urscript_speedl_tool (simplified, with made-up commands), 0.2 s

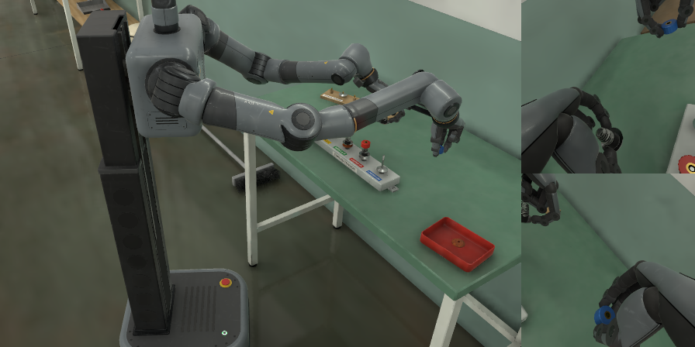R 481 786 1212, 0 100 1, 65 0 76, 19, tips 17 26 123, 25 63 125, 6 60 124, -14 43 56. L 374 819 1417, 0 100 -9, -100 1 5, 14, tips 17 -25 108, 26 -66 109, 6 -44 65, -13 -42 59. Base. Camera 946, -1 58 81, 100 1 0

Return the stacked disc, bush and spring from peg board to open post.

right: speedl(in_tool([0.000, 0.000, 0.000, 0.00, 0.00, 0.00]), a=5)
right: rq_move(244)
right: set_thumb([0.000, 0.000, 0.000])
right: set_index([0.000, 0.000, 0.000])
right: set_middle([0.000, 0.000, 0.000])
right: set_ring([0.000, 0.000, 0.000])
left: speedl(in_tool([0.230, 0.020, 0.020, -0.02, -0.01, 0.22]), a=5)
left: rq_move(227)
left: set_thumb([0.000, 0.000, 0.000])
left: set_index([0.000, 0.000, 0.000])
left: set_middle([0.000, 0.000, 0.000])
left: set_ring([0.000, 0.000, 0.000])
set_base([0.000, 0.000, 0.00])
